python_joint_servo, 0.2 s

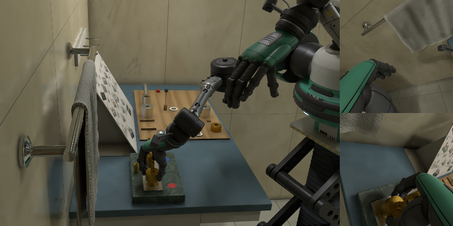R joints 91 0 -91 45 50 -99 113, 648 -71 73, 0 -1 -100, 37 -93 1, 35, tips 13 21 124, 23 70 125, 6 71 125, -10 42 56, -22 42 51. L joints 99 40 -46 93 62 -108 37, 560 206 402, 0 0 -100, -100 0 0, 96, tips 15 12 123, 21 -106 124, 4 -106 125, -13 -107 122, -28 -104 102. Torso joints 212. Base. Camera 1053 780 669, -43 -81 -39, -89 45 5
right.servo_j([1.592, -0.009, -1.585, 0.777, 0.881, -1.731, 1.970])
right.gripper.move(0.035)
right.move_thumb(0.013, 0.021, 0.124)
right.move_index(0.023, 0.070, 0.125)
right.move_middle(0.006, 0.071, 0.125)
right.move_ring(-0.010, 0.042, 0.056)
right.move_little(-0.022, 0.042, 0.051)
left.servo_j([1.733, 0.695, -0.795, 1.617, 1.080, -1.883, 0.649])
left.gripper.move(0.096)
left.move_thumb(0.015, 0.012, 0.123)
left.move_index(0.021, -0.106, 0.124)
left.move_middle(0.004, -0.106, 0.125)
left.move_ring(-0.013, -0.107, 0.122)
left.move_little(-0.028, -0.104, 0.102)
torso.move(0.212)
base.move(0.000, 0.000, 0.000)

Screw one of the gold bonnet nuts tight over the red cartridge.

right.servo_j([1.592, -0.037, -1.575, 0.723, 0.885, -1.748, 1.983])
right.gripper.move(0.020)
right.move_thumb(0.017, 0.036, 0.121)
right.move_index(0.023, 0.065, 0.124)
right.move_middle(0.006, 0.064, 0.123)
right.move_ring(-0.010, 0.043, 0.056)
right.move_little(-0.021, 0.041, 0.052)
left.servo_j([1.732, 0.694, -0.796, 1.617, 1.080, -1.883, 0.650])
